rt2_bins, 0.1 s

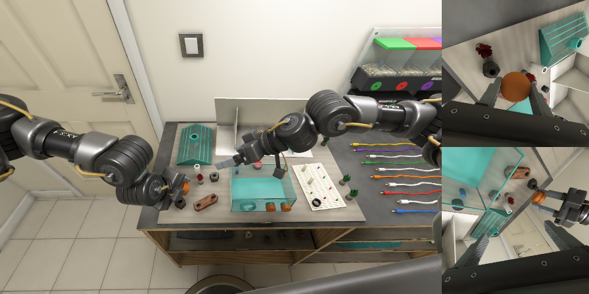R 472 -94 1019, 30 67 -67, -70 64 32, 110. L 442 67 922, 43 -30 -85, 65 -55 53, 51. Base. Head -9 49. Camera 127 -13 1464, 65 -10 -75, -15 -99 0

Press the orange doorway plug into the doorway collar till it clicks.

0 134 126 127 107 121 155 0 120 125 130 107 149 149 158 128 128 128 128 128
